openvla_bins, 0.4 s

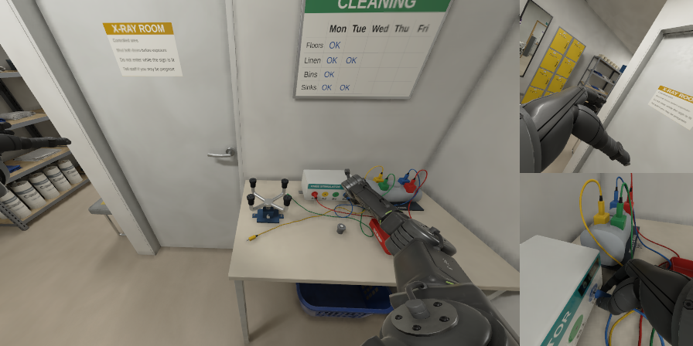R 429 115 841, -16 34 93, 98 18 10, 2, tips 12 29 104, 13 50 106, 6 37 53, -9 36 47, -18 35 43. L -402 -67 307, 2 -38 92, 97 23 7, 81, tips 13 10 103, 18 -89 104, 3 -89 105, -11 -90 102, -24 -88 86. Base. Head -28 33. Camera 605, 0 -84 -55

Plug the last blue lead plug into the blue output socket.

128 137 122 115 125 129 24 127 124 128 128 133 128 128 128 128 128 128 128 128 128 128 128 128 129 128 128 128 255 128 128 128 128 128 128 128 128 128 128 128 128 128 128 128 128 128 128 128 128
